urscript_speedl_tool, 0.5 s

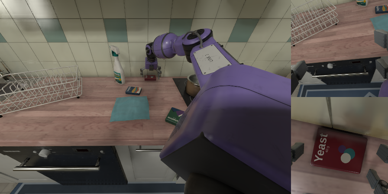R 42 354 782, 0 95 32, 100 0 0, 128. L -350 132 64, -13 51 85, 99 3 13, 128. Camera 380, 0 59 81, 100 0 0

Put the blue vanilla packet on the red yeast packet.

speedl(in_tool([-0.047, -0.017, -0.083, -0.01, 0.00, 0.01]), a=5) # right
rq_move(0) # right
speedl(in_tool([0.000, 0.000, 0.000, 0.00, 0.00, 0.00]), a=5) # left
rq_move(0) # left
